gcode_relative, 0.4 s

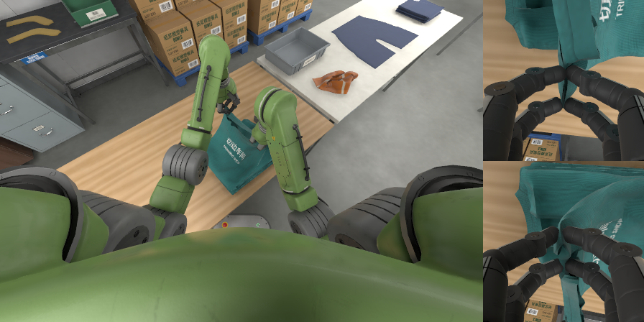R 413 -81 1055, 26 -2 -97, -65 73 -19, 0, tips 19 -10 144, 18 6 144, -18 8 144, -18 -7 144. L 570 59 1054, 16 -6 -99, -59 80 -14, 0, tips 18 9 145, 18 -6 143, -18 -8 144, -18 8 144. Base. Head 0 66. Camera 92 0 1580, 41 0 -91, 0 -100 0

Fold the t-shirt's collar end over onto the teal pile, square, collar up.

T1 G91 G1 X9.9 Y-13.8 Z-20.7 A0.0 B2.3 C0.1 S0.0
T2 G91 G1 X10.2 Y-14.4 Z-20.0 A0.6 B1.7 C0.0 S0.0
